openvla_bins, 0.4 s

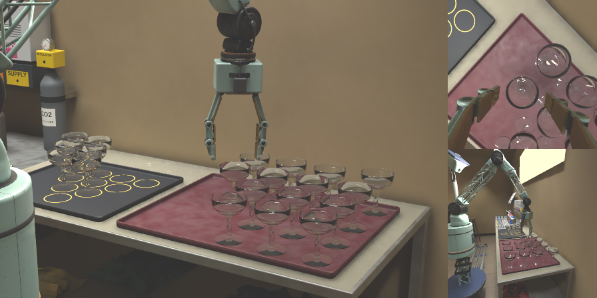R 31 6 1928, -2 96 27, 100 0 10, 106. Base. Camera 1459, 1 -96 -27

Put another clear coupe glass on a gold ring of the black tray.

128 137 130 129 128 128 154 128 128 128
